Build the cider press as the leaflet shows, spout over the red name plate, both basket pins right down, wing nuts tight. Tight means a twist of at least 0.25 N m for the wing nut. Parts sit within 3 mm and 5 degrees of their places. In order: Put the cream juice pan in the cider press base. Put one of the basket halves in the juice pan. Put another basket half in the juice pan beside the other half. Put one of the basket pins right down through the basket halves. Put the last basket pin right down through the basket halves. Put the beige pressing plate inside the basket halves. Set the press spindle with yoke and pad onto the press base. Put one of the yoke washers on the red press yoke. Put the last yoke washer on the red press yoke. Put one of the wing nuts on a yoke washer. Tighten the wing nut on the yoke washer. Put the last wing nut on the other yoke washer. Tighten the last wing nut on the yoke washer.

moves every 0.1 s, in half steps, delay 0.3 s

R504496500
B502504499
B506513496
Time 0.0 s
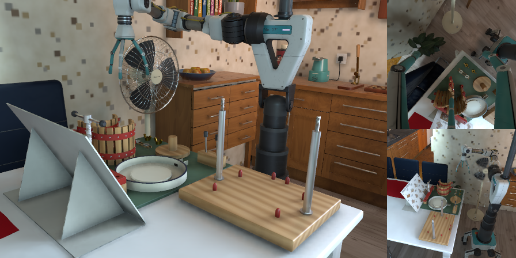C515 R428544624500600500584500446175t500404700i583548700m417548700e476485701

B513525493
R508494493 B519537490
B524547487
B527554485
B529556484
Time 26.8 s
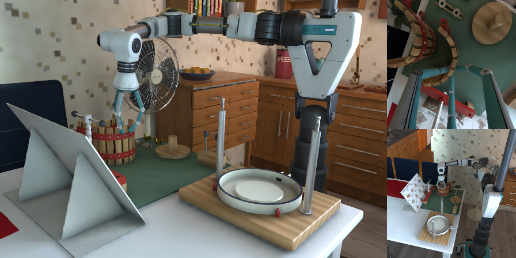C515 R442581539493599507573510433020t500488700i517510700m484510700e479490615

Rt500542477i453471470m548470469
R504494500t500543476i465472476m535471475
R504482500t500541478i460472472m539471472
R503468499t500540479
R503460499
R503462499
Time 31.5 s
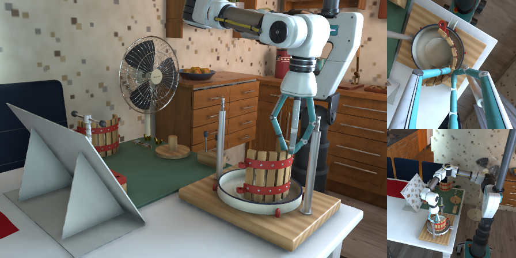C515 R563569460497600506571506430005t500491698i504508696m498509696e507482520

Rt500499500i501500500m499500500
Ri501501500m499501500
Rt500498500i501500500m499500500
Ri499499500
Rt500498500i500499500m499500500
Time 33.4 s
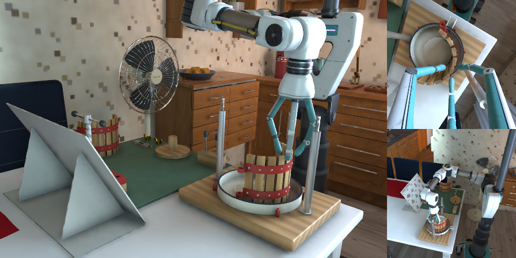C515 R563569459499600505570504429037t500474699i521512699m478513700e505482521

R356492531501500503500
R342498535501498503500
R339498540
R339500545501498503500e447502594
R342500556
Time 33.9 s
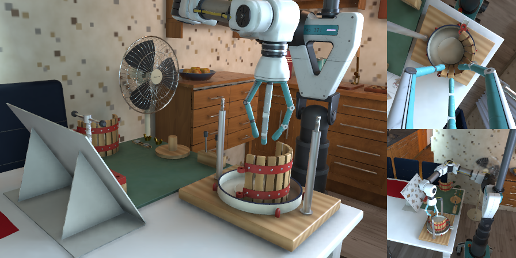C515 R545561463499600505571504429040t500474699i523513699m477513700e496479533

R347498563
R353498578502498504500
R359498588i499499500m501499500
R368498600
R374498608500500504500e474502623
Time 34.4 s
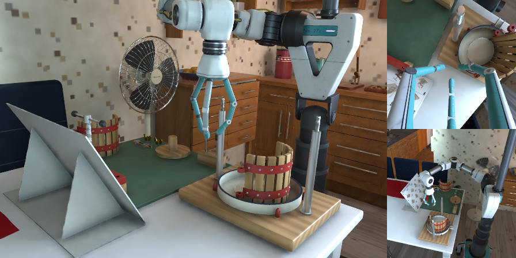C515 R510561473498600505571505430040t500474699i523513699m477513700e484480554

R381498617
R384500620501498503500
R386502624502498504500t500501500
R386500624
R386498624
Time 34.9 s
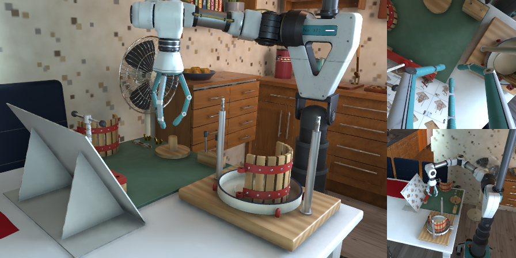C515 R480561495496600505572506431038t500474699i522512699m478512700e477481580

R389498623501498503500m501500500
R387498622t500504499i494497498m506497498e515510591
R386498624502498504500t500501500i499500500m501500500
R386498624m499500500
R392504623
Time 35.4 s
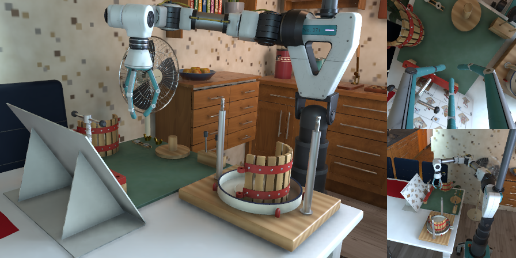C515 R455562522495600506573507432037t500475699i522512699m478512700e477485605

R404518609
R419536590
R448548560502498504500
R472552533
R493536512
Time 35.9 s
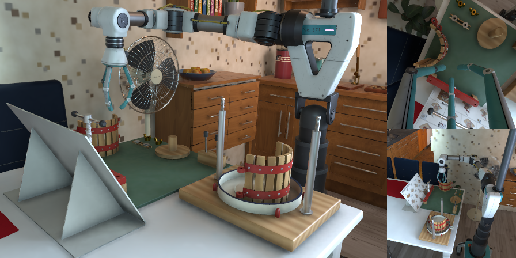C515 R430563548494600506573508432035t500476699i520512699m479512699e481487621

hold
hold
hold
hold
hold
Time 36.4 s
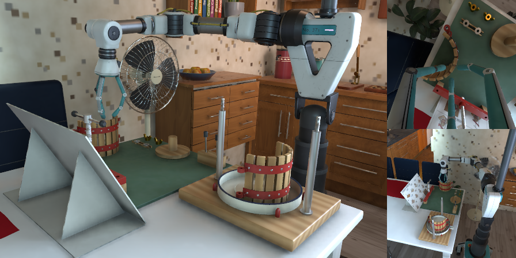C515 R423573557493599507574510433035t500476699i520512699m479512699e482490623

R503496499
R504496498
hold
hold
R504496500
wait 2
R503514502
R503532502498502499500
